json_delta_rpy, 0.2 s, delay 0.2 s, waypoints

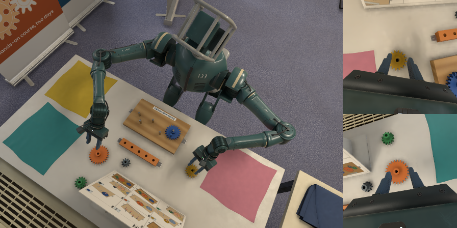R 648 -237 903, 54 1 -84, 0 -100 -1, 47. L 482 243 866, 50 -21 -84, -38 -92 0, 42. Base. Camera 763 208 1955, -39 -17 -90, -51 86 6

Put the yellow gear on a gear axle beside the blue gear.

{"right": {"position": {"x": 0.5, "y": -0.6, "z": -0.6}, "rotation": {"roll": 0.1, "pitch": 0.6, "yaw": 0.0}}, "left": {"position": {"x": 0.0, "y": 0.0, "z": -4.0}, "rotation": {"roll": 0.2, "pitch": 0.1, "yaw": 0.4}}, "base": {"forward": -0.4, "left": -0.1, "turn_left": 0.0}}
